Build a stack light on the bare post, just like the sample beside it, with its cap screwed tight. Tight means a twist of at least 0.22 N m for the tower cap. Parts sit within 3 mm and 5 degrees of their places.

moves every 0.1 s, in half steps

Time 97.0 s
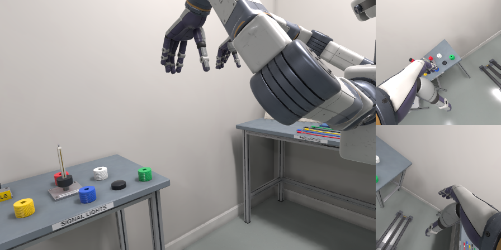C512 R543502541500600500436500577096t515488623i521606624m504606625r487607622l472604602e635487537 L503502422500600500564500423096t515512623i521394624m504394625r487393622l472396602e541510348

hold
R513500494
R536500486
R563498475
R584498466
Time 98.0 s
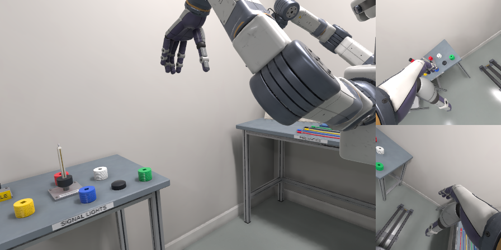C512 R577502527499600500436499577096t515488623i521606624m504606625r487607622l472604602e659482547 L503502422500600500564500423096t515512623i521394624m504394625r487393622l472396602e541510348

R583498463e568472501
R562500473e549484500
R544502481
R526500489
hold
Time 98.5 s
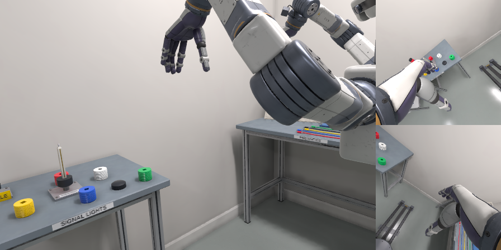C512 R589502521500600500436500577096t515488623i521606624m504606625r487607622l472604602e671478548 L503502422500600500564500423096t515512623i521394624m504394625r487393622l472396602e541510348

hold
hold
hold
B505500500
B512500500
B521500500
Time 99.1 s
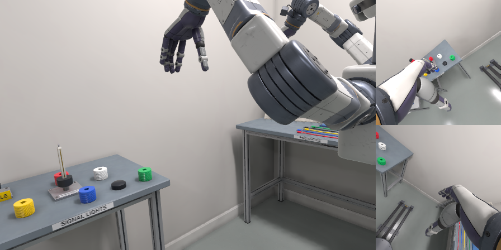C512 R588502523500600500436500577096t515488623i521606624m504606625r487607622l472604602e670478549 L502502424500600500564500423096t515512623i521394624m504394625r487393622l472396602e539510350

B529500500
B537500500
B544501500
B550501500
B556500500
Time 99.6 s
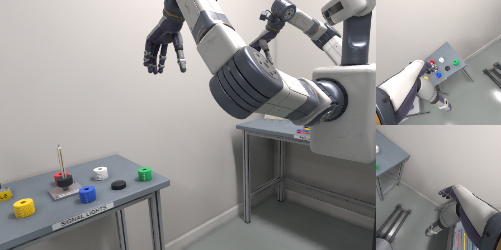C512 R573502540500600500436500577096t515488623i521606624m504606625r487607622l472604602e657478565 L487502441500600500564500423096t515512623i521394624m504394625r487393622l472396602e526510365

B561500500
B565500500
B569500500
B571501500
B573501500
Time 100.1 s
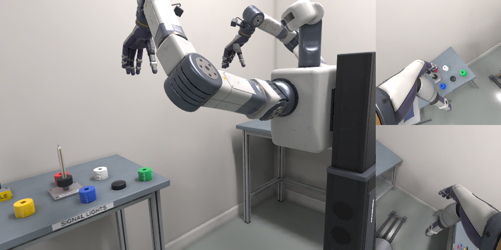C512 R550502568500600500436500577096t515488623i521606624m504606625r487607622l472604602e635478591 L464502469500600500564500423096t515512623i521394624m504394625r487393622l472396602e504510392

B573500500
B572500500
B570501500
B569501500
B566500500
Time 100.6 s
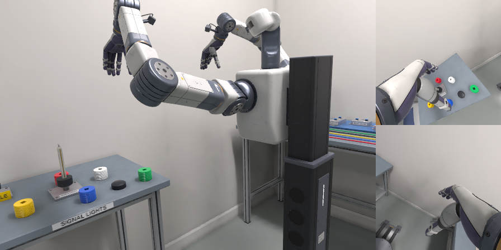C512 R526502597500600500436500577096t515488623i521606624m504606625r487607622l472604602e610478620 L440502497500600500564500423096t515512623i521394624m504394625r487393622l472396602e479510421

B560500500
B556500500
B550500500
B543501500
B536501500
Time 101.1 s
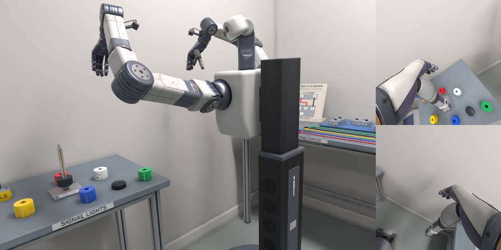C512 R508502618500600500436500577096t515488623i521606624m504606625r487607622l472604602e592478642 L422502518500600500564500423096t515512623i521394624m504394625r487393622l472396602e461510443

B528500501
B520500501
B512500500
hold
hold
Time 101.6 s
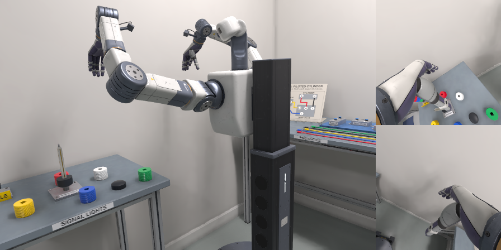C512 R503502623500600500436500577096t515488623i521606624m504606625r487607622l472604602e585478649 L417502524500600500564500423096t515512623i521394624m504394625r487393622l472396602e455510450

hold
hold
hold
hold
hold
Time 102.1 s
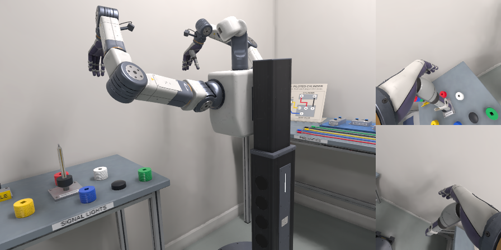C512 R504502623500600500436500577096t515488623i521606624m504606625r487607622l472604602e586478649 L417502524500600500564500423096t515512623i521394624m504394625r487393622l472396602e455510450

Li501500500r500513502l500503502
Li502500500m501500500r501546492l502524507
Li502500500m502500500r502560468l506556494
Lr502547450l507560465
Lr502519457l504535454
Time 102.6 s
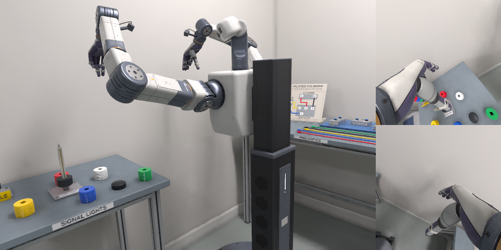C512 R504502623500600500436500577096t515488623i521606624m504606625r487607622l472604602e586478649 L418502524500600500564500423096t515512623i523394624m506394625r490459581l479461583e455510450

Ll501507468
Ll500499487
Lt500498501i500503501m500502500r500500497l501499495
L507516494501502498500t500488501i500508501m500512500e503516493
L517538489504504495500t500489501e515532478
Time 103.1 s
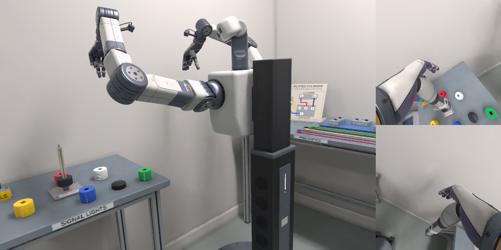C512 R504502623500600500436500577096t515488623i521606624m504606625r487607622l472604602e586478649 L418504523501600500563500423088t515505624i523401626m506401625r490460567l479461560e455511449

L527558485505506491500t500494500i501505500m500505500e539530461
L531570480506506490500t500497500i501504500m500503500e565518448
L537578478507506488500t500495500i500502500r500500499e577520444
L541590477508506486500t500498500i500503500
L544600474510508487500
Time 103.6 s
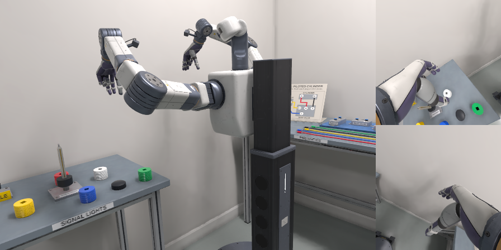C512 R504502623500600500436500577096t515488623i521606624m504606625r487607622l472604602e586478649 L428524518511599506559498419077t515498624i524406625m506406625r490460566l479461560e470518437

L545606472510508487500
L545606472510508485500
L544608474508510484500
L540608475508510484500
L537608476510508485500
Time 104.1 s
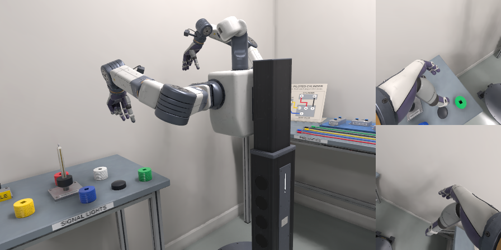C512 R504502623500600500436500577096t515488623i521606624m504606625r487607622l472604602e586478649 L439551512525596513552498414077t515499624i524407625m506406625r490460566l479461560e492526428

L534610479510508485500
L531612480510508487500
L528614483508510486500e531532497
L523614485508510486500e518534498
L518614488508508486500
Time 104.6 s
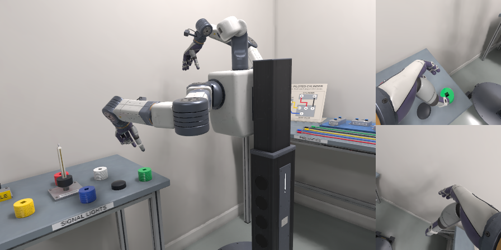C512 R504502623500600500436500577096t515488623i521606624m504606625r487607622l472604602e586478649 L447579508538591518545499410077t515499624i524407625m506406625r490460566l479461560e502534427

L513604490507506488500
L509586493506506490500
L506560496505506493500
L503536497
L501516498501500498500
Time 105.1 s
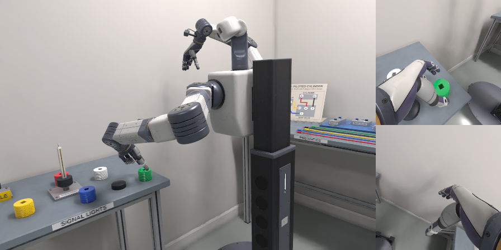C512 R504502623500600500436500577096t515488623i521606624m504606625r487607622l472604602e586478649 L449596506545587520541500409077t515499624i524407625m506406625r490460566l479461560e500539427

L500506500
L500500500500500500500
hold
hold
hold
L499518502t500494500i500505500m500505500
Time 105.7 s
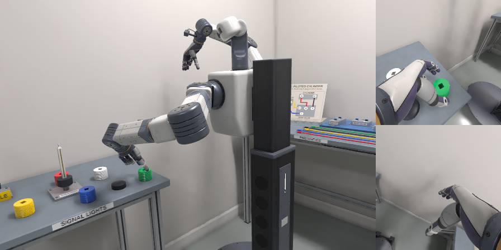C512 R504502623500600500436500577096t515488623i521606624m504606625r487607622l472604602e586478649 L449596506545587521541500409077t515499624i524407625m506407625r490460566l479461560e500539427

L499538502
L499548502t500494500i500505500m500505500e490520505
L500542500t500495500i500505500m500505500
L500526500t500495500i500505500m500505500
Lt500495500i500505500m501505500
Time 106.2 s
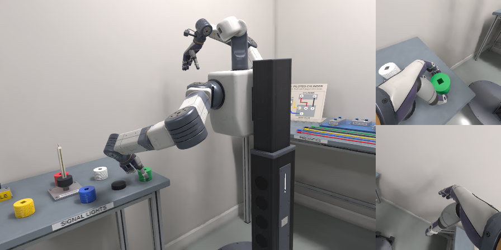C512 R504502623500600500436500577096t515488623i521606624m504606625r487607622l472604602e586478649 L449605506546587521541500409059t515489624i524416625m506416625r490460566l479461560e498542428

Lt500496500i500505500m501505500
Lt500496500i500505500m500505500
Lt500496500i500505500m500505500
Lt500501500i500501500m500501500
Lt500492499i499503499m500503499l500500499
Lt501483498i499507499m500506498r500500497l500500497
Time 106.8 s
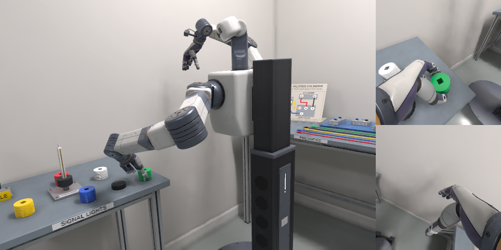C512 R504502623500600500436500577096t515488623i521606624m504606625r487607622l472604602e586478649 L449605506545587521541500409052t515488624i524421625m506420625r490460566l479461560e498542428

Lt501477497i499510499m500510498
Lr500500497l501500497
Lt501478496i499512499m499512498r500500497
L497488501l501499498
L496464500r500500497l500500498
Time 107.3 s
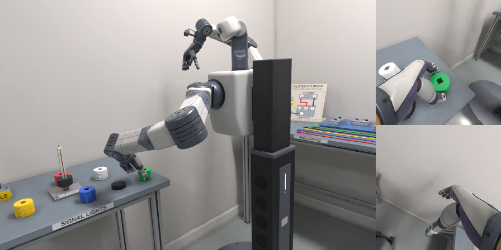C512 R504502623500600500436500577096t515488623i521606624m504606625r487607622l472604602e586478649 L449605506545587521541500409049t515485624i524421626m506421625r490460561l479460555e498542428

L483438500
L464418499500498500500i499512498m500511497r500499497l500500498
L447410499500496500500
L439408498500496500500
L434410498501496498500r500499499l500499498e457490507
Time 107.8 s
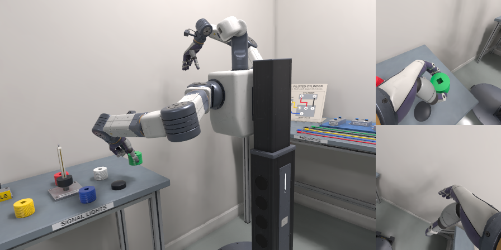C512 R504502623500600500436500577096t515488623i521606624m504606625r487607622l472604602e586478649 L439585506545587521543500410049t515486624i524421625m506421625r490459558l479460553e493537428

L432412497501496498500e448496512
L423416498500496500500
L417424498500496500500r499499499l500499499
L409434497500496500500
L405444497500494500500
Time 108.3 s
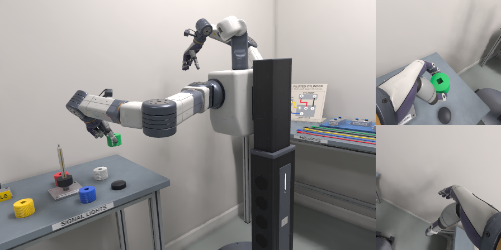C512 R504502623500600500436500577096t515488623i521606624m504606625r487607622l472604602e586478649 L419565506544587523546500411049t515486624i524421625m506421625r490458556l478458551e477535433

L401454496
L398462497500496500500
L405470497500496500500
L415476497
L437482497
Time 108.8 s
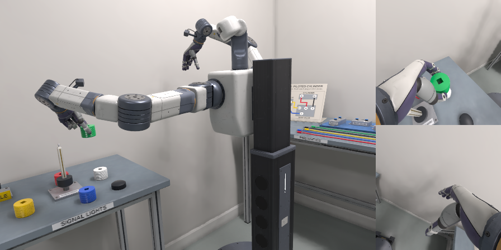C512 R504502623500600500436500577096t515488623i521606624m504606625r487607622l472604602e586478649 L395555505544586525549500413049t515486624i524421625m506421625r490458556l478458551e459531444

L458488499499498502500
L477494500
hold
hold
L500500500
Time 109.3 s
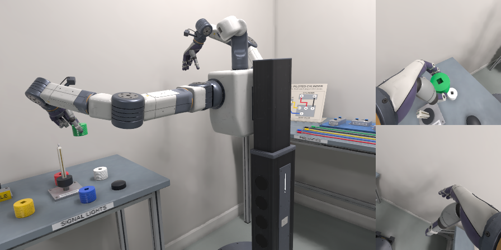C512 R504502623500600500436500577096t515488623i521606624m504606625r487607622l472604602e586478649 L389554505543587525550501413049t515486624i524421625m506421625r490458556l478458551e454530447

hold
L497500497
L489500479
L475498458
L462498438
L452500425
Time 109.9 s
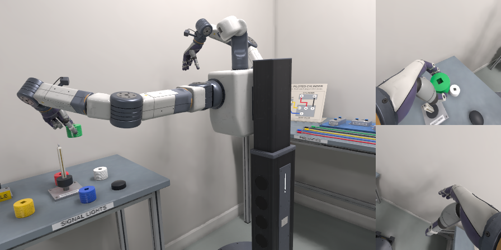C512 R504502623500600500436500577096t515488623i521606624m504606625r487607622l472604602e586478649 L385553498543587526550501414049t515486624i524421625m506421625r490458556l478458551e452530450

L452500425499502502500
L462504438
L477514461
L490528481
L498534495
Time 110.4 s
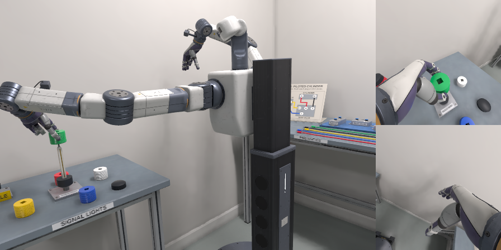C512 R504502623500600500436500577096t515488623i521606624m504606625r487607622l472604602e586478649 L376556485542587525549501413049t515486624i524421625m506421625r490458556l478458551e444529457

L499536497
L500540500
L500548500
L500560500
L500572500
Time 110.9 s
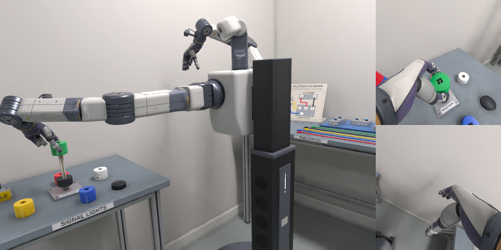C512 R504502623500600500436500577096t515488623i521606624m504606625r487607622l472604602e586478649 L376568485542587525549501413049t515486624i524421625m506421625r490458556l478458551e445530456

L501578498
L501580498
L501574498
L501562498
L501546498
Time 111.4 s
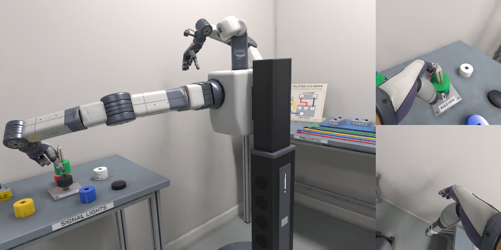C512 R504502623500600500436500577096t515488623i521606624m504606625r487607622l472604602e586478649 L376586485543587525549501413049t515485624i524421625m506421625r490458556l478458551e444531458

L501534498
L501520498
hold
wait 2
L500502500t501483498i499509499m500508499r500499500
L500500500t500494500i500503500m500503500
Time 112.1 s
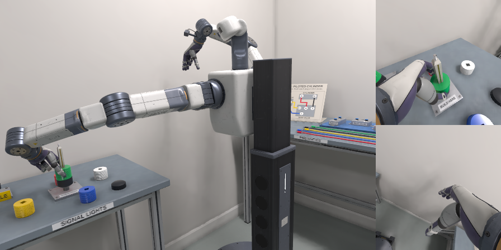C512 R504502623500600500436500577096t515488623i521606624m504606625r487607622l472604602e586478649 L376591485542587525550501413049t515485624i524421625m506421625r490458556l478458551e443532459

L500498500t500501500i500499500m500499500r500501500
L500494500t500503500i500497500m500497500r500501500
L500472500t500505500i500495500m500495500
L500444500t500514500i500486500m500486500r500500503l501502502
L502414501t500511500i500489500m500489500r500501504l501502505
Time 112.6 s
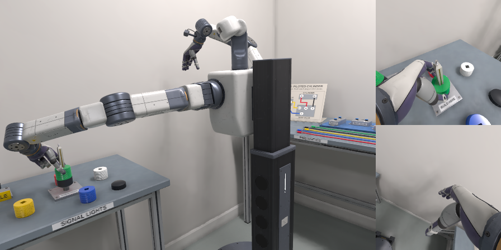C512 R503502623500600500436500577096t515488623i521606624m504606625r487607622l472604602e586478649 L376585485542587525550501413065t515493625i524413626m506413626r490458557l478459551e444531458

L502396501i500494500m500494500r500501507
L501386498
L506390496r500500504l500500503e504500495
L531412480501492498500i500501500l500500503e534506462
L563442460501484498500r500500502e573510428
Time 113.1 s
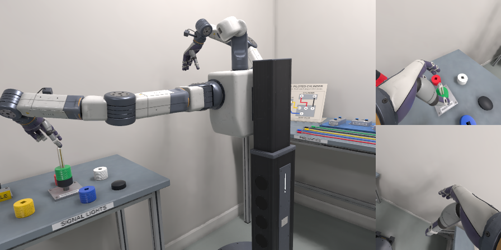C512 R503502623500600500436500577096t515488623i521606624m504606625r487607622l472604602e586478649 L378559484542587525551501414078t515500624i524407626m506407626r490459565l478461557e448530453

Re499500502 L587472441501478498500l500500502e606514410
L597494437503476499500e624518413
L594522440503472499500e628524425
L583548446501468498500
L558580462501468498500
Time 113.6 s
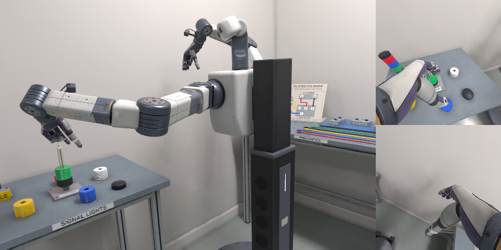C512 R504502623500600500436500577096t515488623i521606624m504606625r487607622l472604602e585478650 L400560469535587535569501428077t515500624i524407626m506407626r490460566l478461559e477535433

L534602479501470498500l501500500
L514614491501472498500
L503612497500474500500
L501602498500478500500
L501582498500482500500
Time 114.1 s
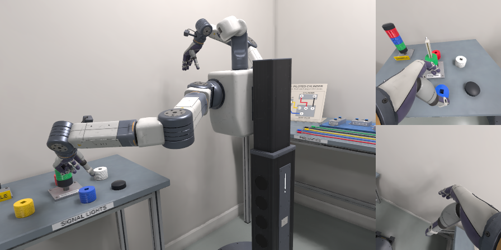C512 R504502623500600500436500577096t515488623i521606624m504606625r487607622l472604602e585478650 L404586466527586543584500446077t515500624i524407626m506407626r490460566l479461559e492543429

L501558498500486500500
L500538500
L500518500497496501500
L500506500
hold
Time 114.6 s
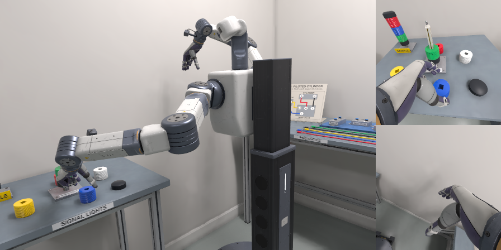C512 R504502623500600500436500577096t515488623i521606624m504606625r487607622l472604602e585478650 L404595466524587544588500452077t515500624i524407626m506407626r490460566l479461559e494546429

hold
L500514500t500495500i500504500m500505500
L500528500
L499536502i500504500m500505500
L497534501t500496500i500504500m500505500
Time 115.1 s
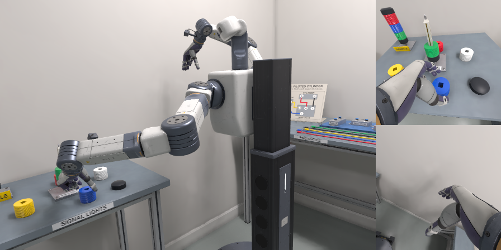C512 R504502623500600500436500577096t515488623i521606624m504606625r487607622l472604602e585478650 L404600466524587544588500452069t515495624i524411626m506412626r490460566l479461559e493548430

L498534499t500496500i500504500m500505500
L500530500t500496500i500504500m500505500
L500518500t500496500i500504500m500505500
L500508500t500496500i500504500m500505500
Lt500496500i500505500m500506500
